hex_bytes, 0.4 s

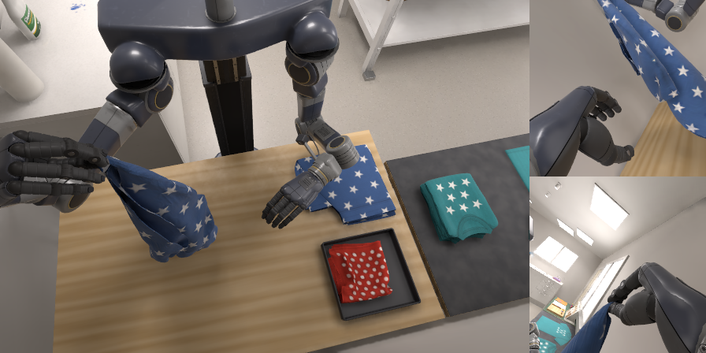R -223 377 187, 86 47 20, 46 -88 11, 0, tips 15 40 125, 22 52 126, 9 53 127, -13 47 122, -28 49 109. L 35 775 237, -52 71 -48, 52 71 48, 57, tips 15 -11 125, 21 -83 125, 4 -83 125, -13 -83 122, -27 -85 109. Base. Camera 1852, 1 92 40, 100 -1 0

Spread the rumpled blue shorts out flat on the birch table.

8368238017F59BB71DFFF80080080080080080080080080080080080080080080080080080080080080067A800800800800800800800800800800800800800800800800800800
